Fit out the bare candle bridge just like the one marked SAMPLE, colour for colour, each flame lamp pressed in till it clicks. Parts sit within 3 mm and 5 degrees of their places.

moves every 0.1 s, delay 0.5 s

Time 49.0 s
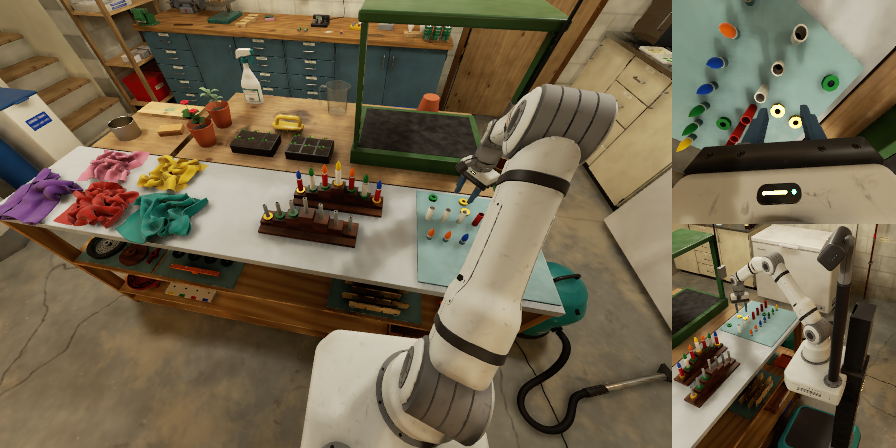C552 R616656399500600500450500587045e578550328

R500499500
hold
hold
hold
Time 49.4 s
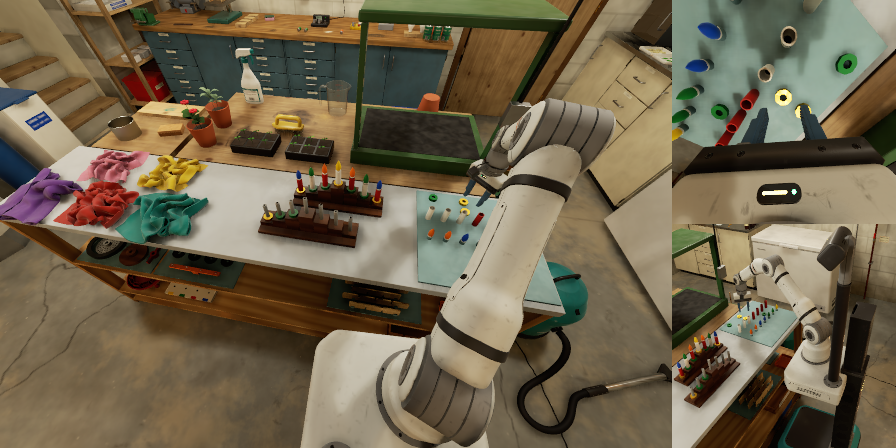C552 R621659399500600500449500586045e582554329

R500507499
R500515499
R500523499
R500526499
R500522499
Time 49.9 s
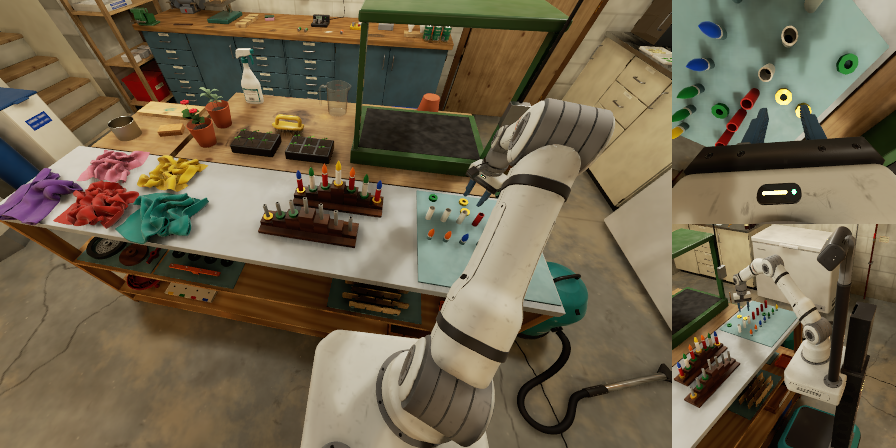C552 R621659399500600500449500586045e582554329

R500515500
R499506500
hold
R500500500
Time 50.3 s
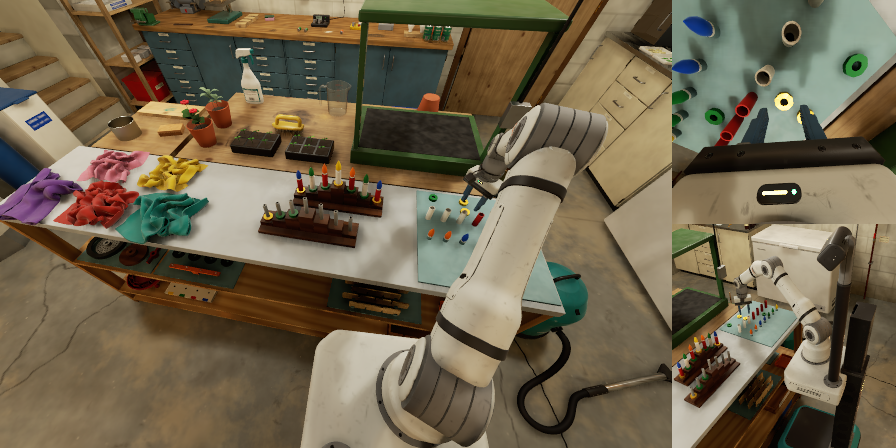C552 R621667399500600500449500586045e583557331

hold
hold
hold
hold
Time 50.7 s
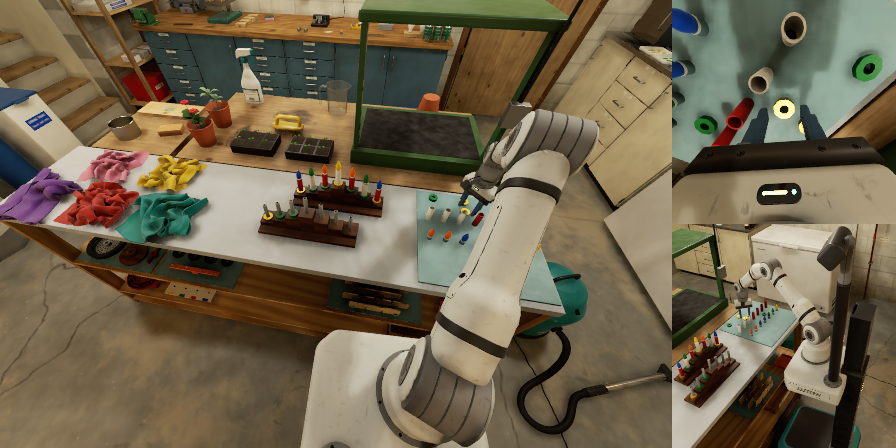C552 R621671399500600500449500586045e584559333

R500503499
R500507499
R500509500
R500508500
R500505500
hold
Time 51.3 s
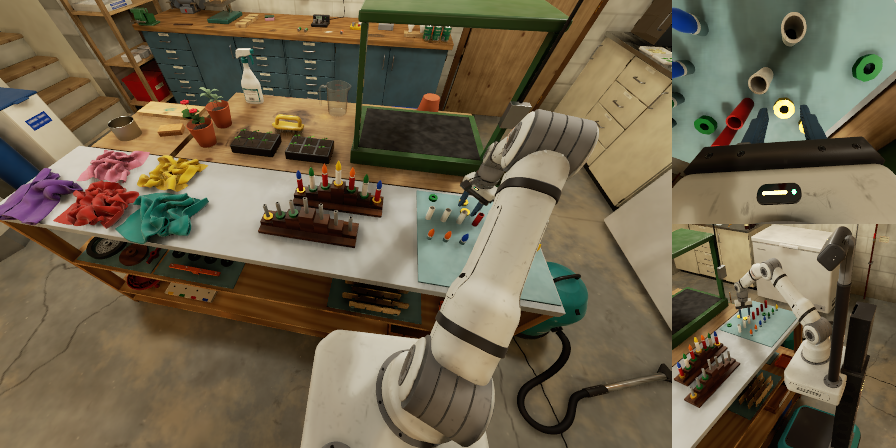C552 R621672399500600500449500586045e584560333

hold
R500499500500500500460
R500499500500500500460
R500499500500500500460
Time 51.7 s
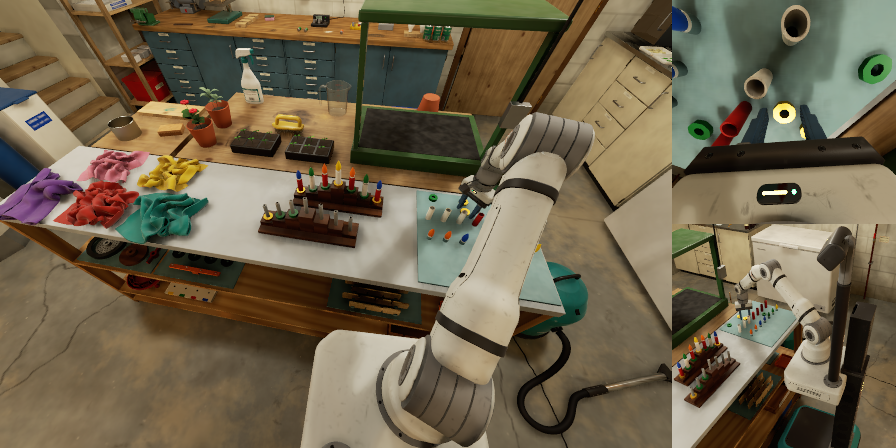C552 R621675399500600500449500586045e584561334

R500500500500500500460
R500500500500500500465
hold
hold
hold
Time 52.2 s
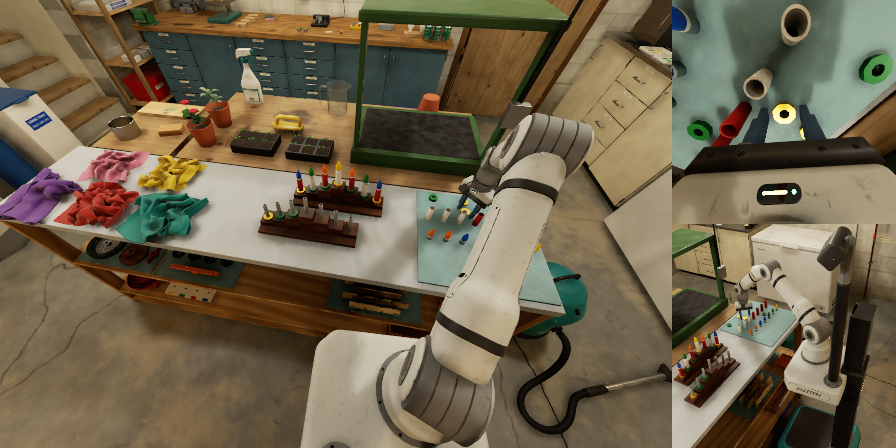C552 R621675399500600500449500586035e584562334

R499489499
R497476499500501500500
R491462499500502500500
R483454498500503500500
R473453497500503500500
R464457495500503500500
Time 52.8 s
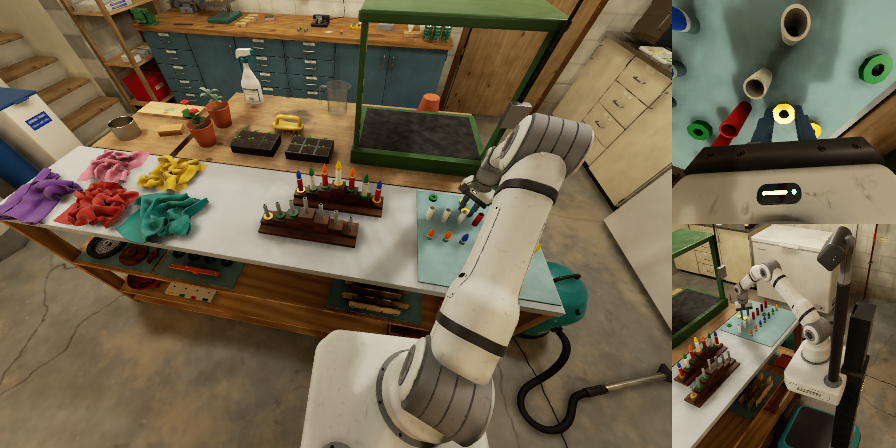C552 R621675399500600500449500586028e584561333

R458463494500503501500
R454467494499503501500
R451472494499503501500
R449475494500503500500
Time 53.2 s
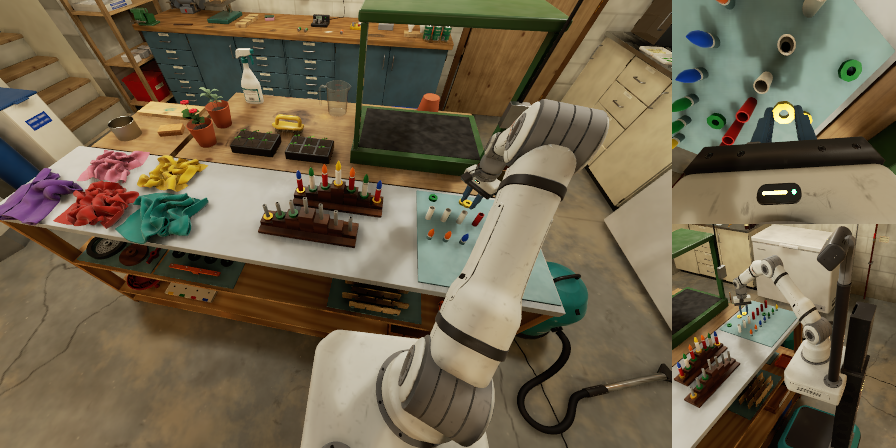C552 R616658398500600500452500588028e577549327

R448479493500503500500
R447481493499503501500
R447483493499503501500
R446485494500504500500
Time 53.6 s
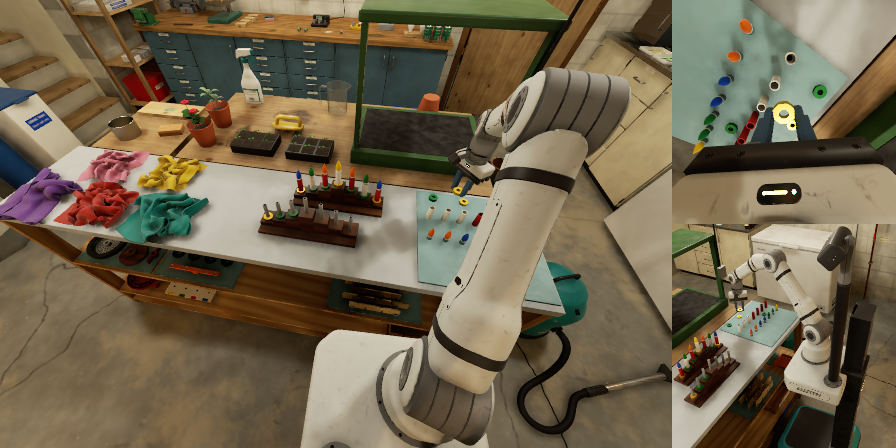C552 R598643396500600500456500590028e566538320

R445487493500504500500
R445488493500503501500
R445489493500503501500
R445490493500503501500
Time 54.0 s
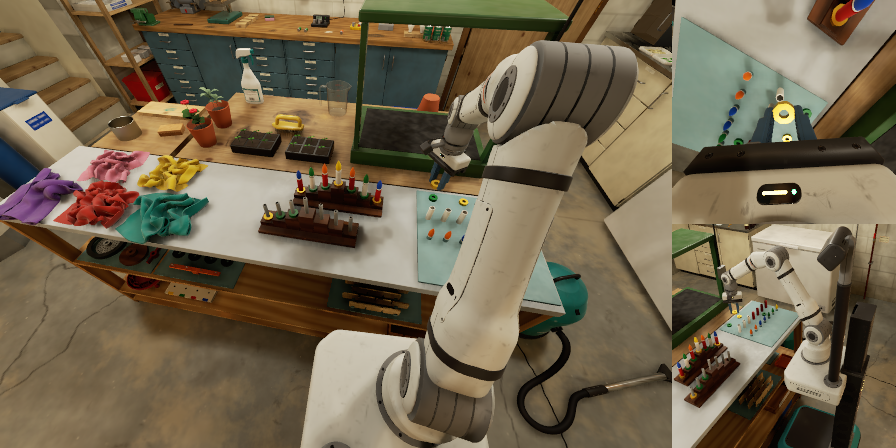C552 R575634393500600500460500592028e555531313

R444491493500503501500
R444493493499503500500
R444494493499503500500
R444494494500503501500
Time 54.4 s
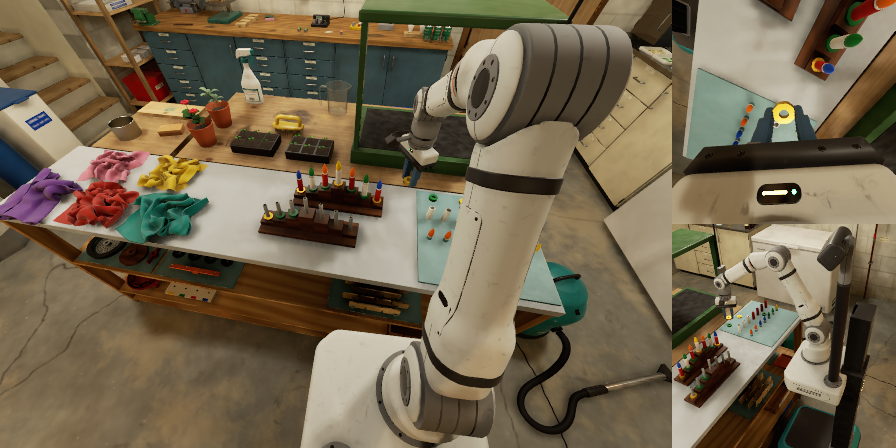C552 R552629390500600500465500594028e545527307

R444495493500503501500
R445496493500504501500
R444498493500504500500
R445499493500503500500
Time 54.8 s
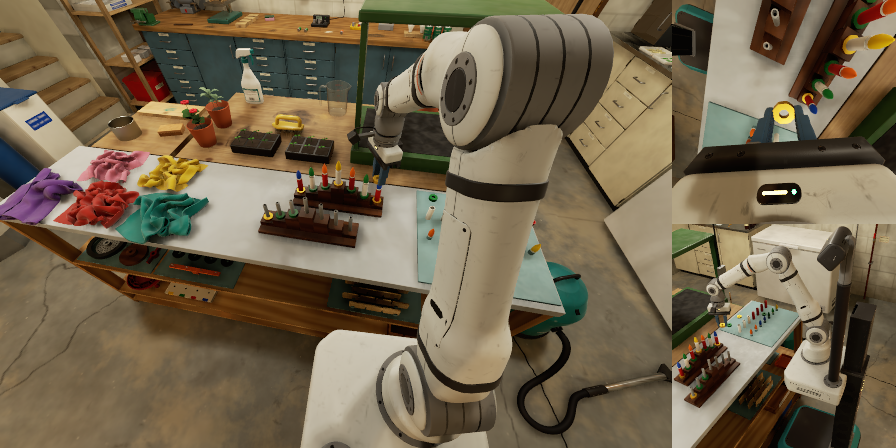C552 R528625387501600500469501595028e536525304

R447501493500503501500
R452503494500503501500
R466505496
R479506498
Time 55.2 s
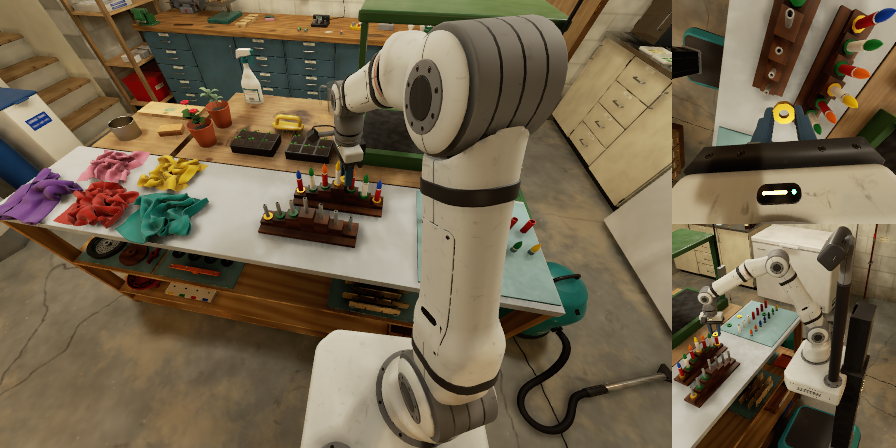C552 R504623384500600500475500597028e528526304

R491504499
hold
R501500500500501500500
R501500500
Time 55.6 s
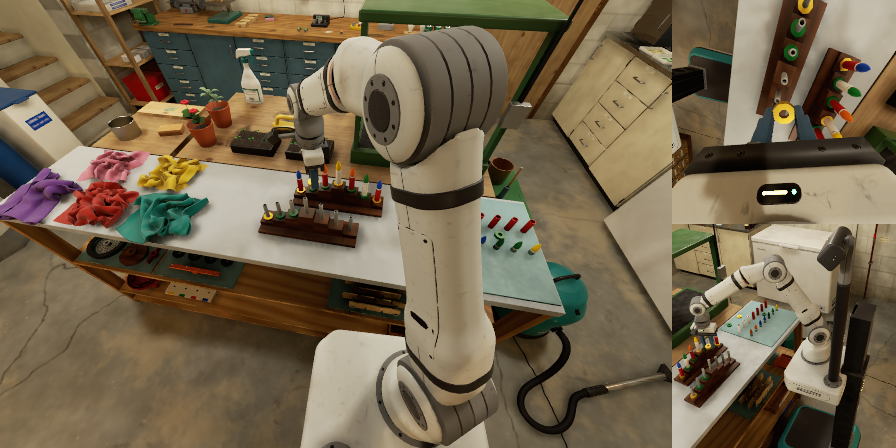C552 R482624382500600500479500598028e520529305

hold
hold
hold
R501509500
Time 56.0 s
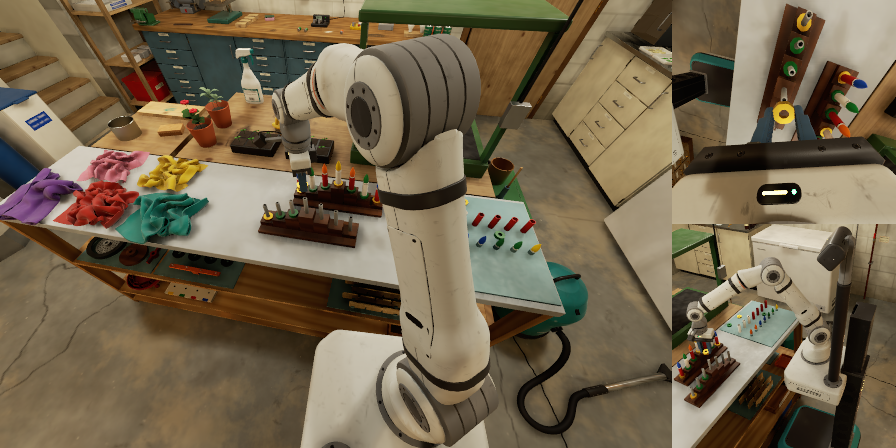C552 R478626381500600500479500598028e518530306

R501518500
R501524500
R501524500
R501520500
R500515500
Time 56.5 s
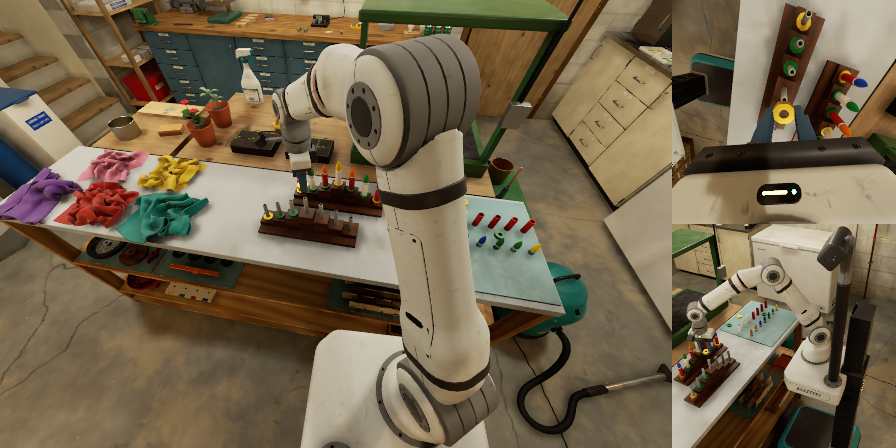C552 R479626381500600500480500598028e518530306

R500518499
R500525500
R500530500
R500531500
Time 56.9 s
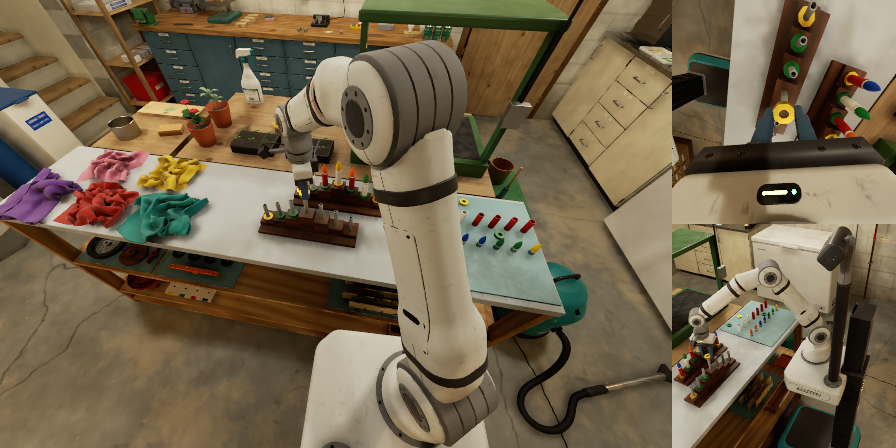C552 R479636381500600500479500598028e517532310

R501522500
R500513500
R500505500
hold
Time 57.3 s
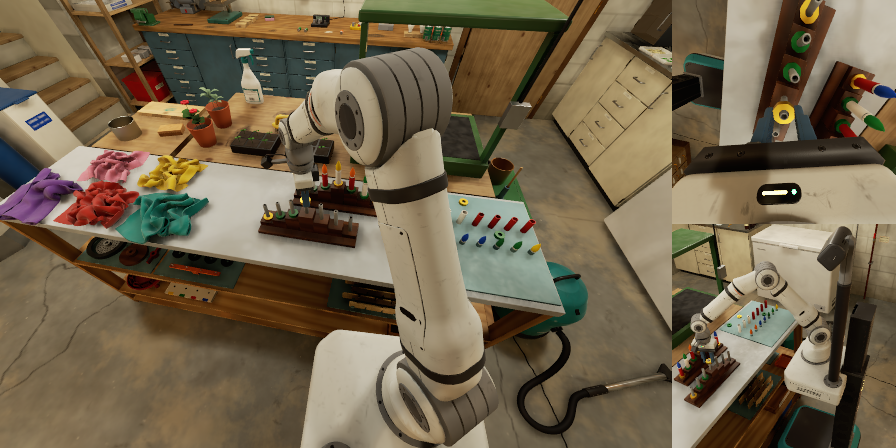C552 R479645381500600500479500598028e515535313

hold
R500500499500500500517
hold
R500500500
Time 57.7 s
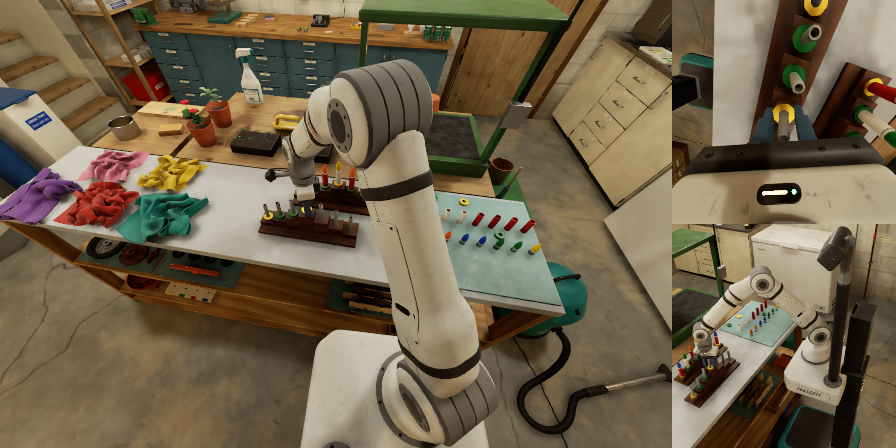C552 R479654381500600500479500598028e513538316

hold
hold
hold
hold
hold
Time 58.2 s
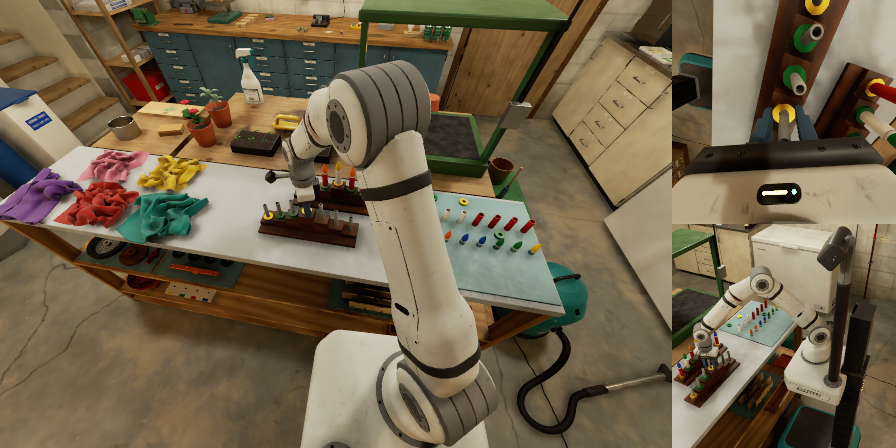C552 R479654381500600500479500598040e513538316

R500489500
R500476500
R500461500
R502453500
R513452503
R526459508500501500500
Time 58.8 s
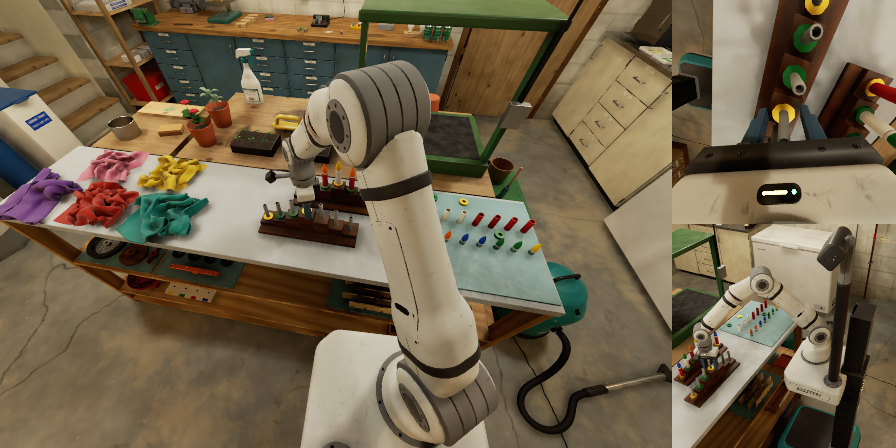C552 R479652381500600500479500598045e513537315

R540472512500502500500
R548485515
R552494516500502500500
R553499516
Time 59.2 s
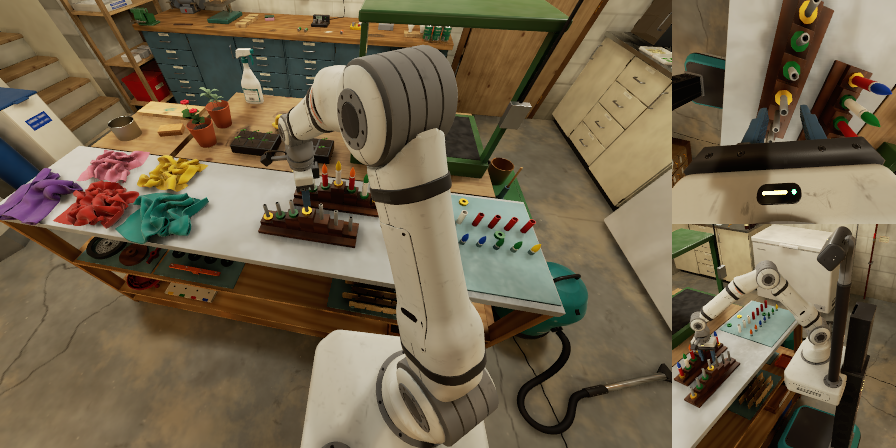C552 R481634382500600500479500598045e518531309

R553503516500502500500
R553505516
R553507516500502499500
R553508516500502499500
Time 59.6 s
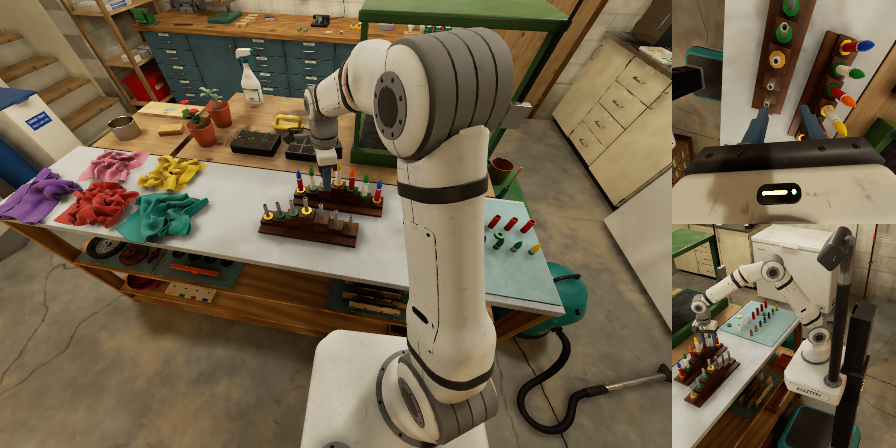C552 R500626388500600500482500598045e527528307

R552510516500502499500
R552512516500502500500
R551514516500502500500
R551515516501502499500
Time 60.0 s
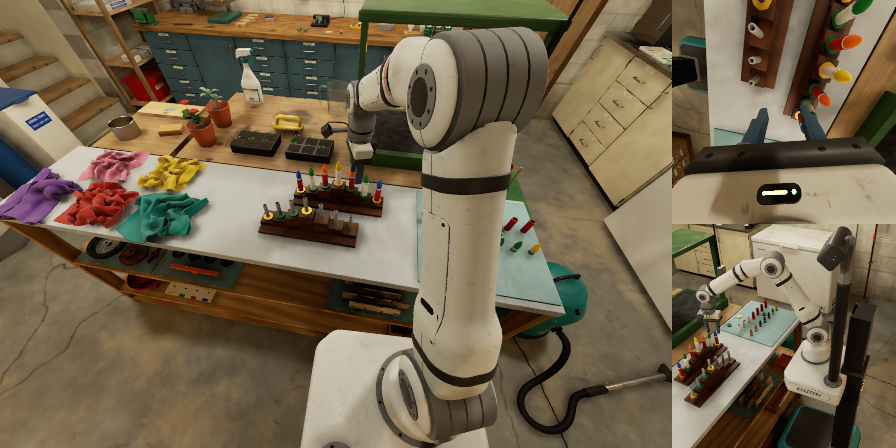C552 R523628395499600500485500599045e535529311

R550517515501502499500
R550518515
R549520515500502500500
R548523515
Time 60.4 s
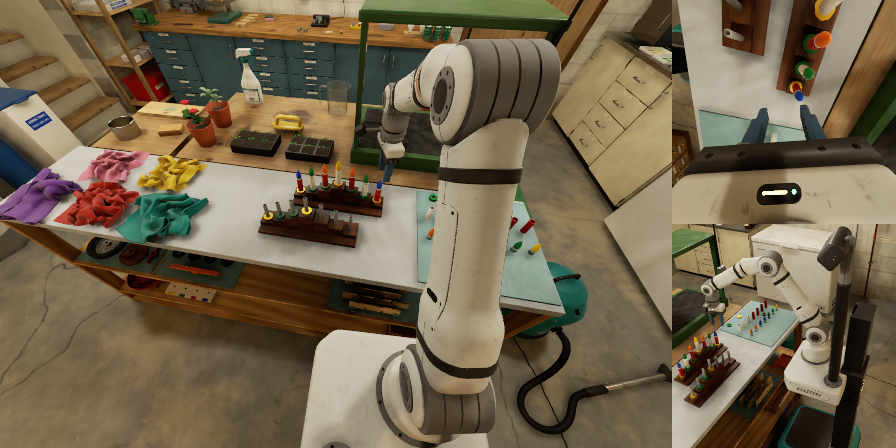C552 R545633402499600499487500599045e544534318

R547526514500502499500
R545528514501502499500
R542532513501502500500
R538537511500502500500
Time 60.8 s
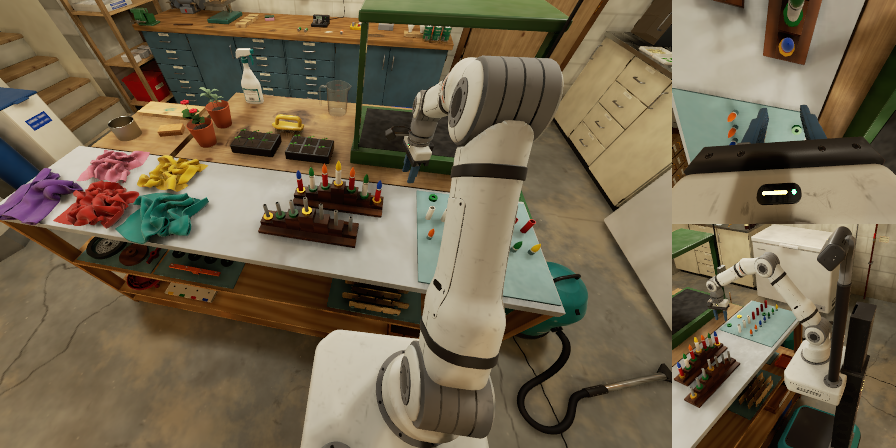C552 R567641408499600500490500600045e554541326

R530540509500502499500
R521540507
R511531503501501500500
R504521501
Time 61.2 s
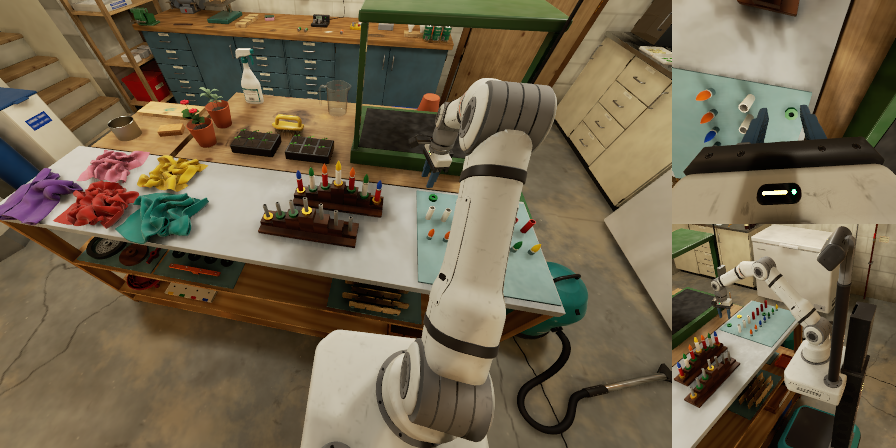C552 R586653414499600500493500600045e564552335

R501510500
hold
hold
hold
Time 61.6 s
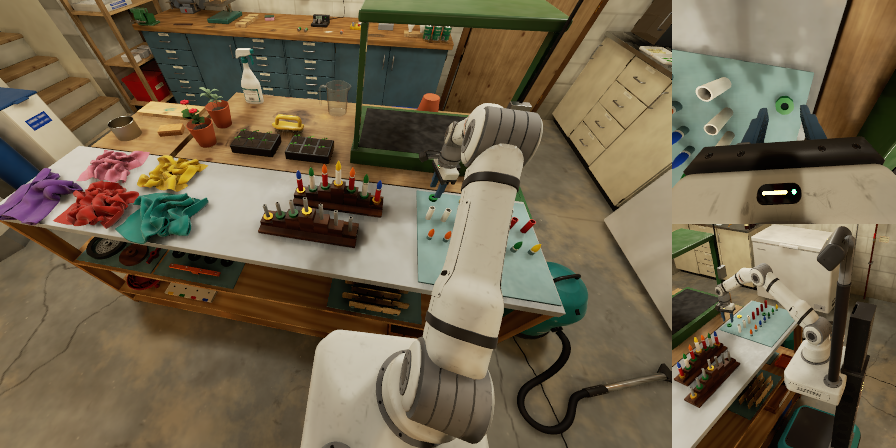C552 R596669417500600500495500600045e570563341

hold
hold
hold
R500503499
R500507499
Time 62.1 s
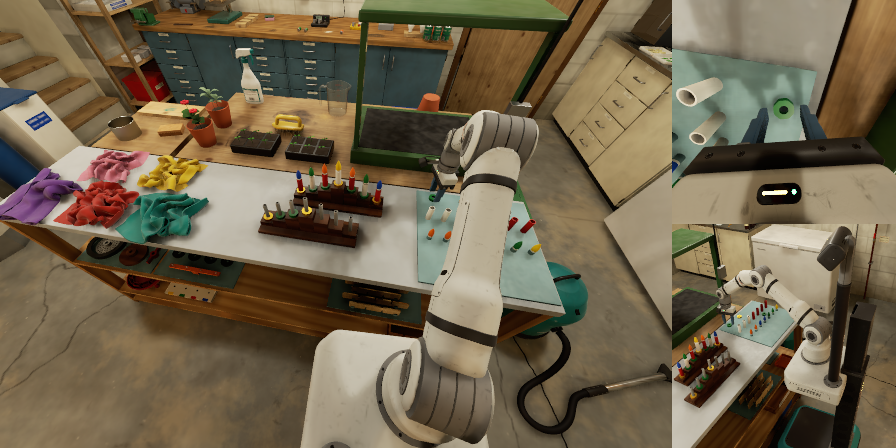C552 R596672417500600500495500600045e571565342

R500509500500501500500
R500508500
hold
R499501499
hold
R500500500
hold
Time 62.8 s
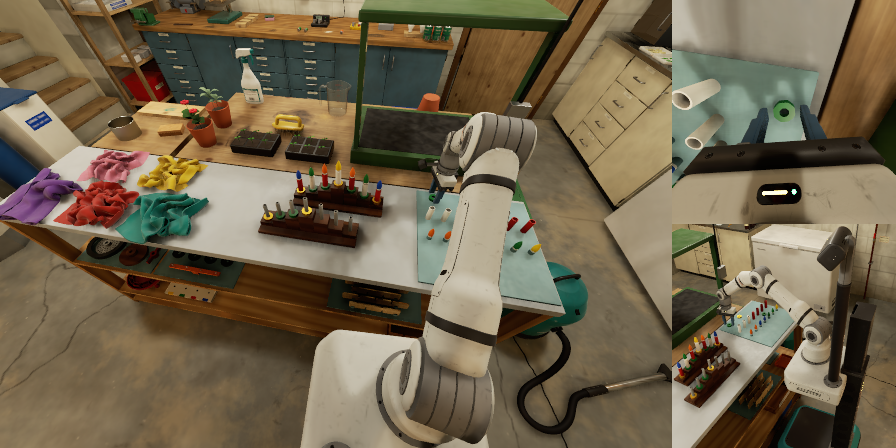C552 R596675417500600500496500600045e571566343

hold
R500499500500500500460
R500499500500500500460
R500500500500500500460
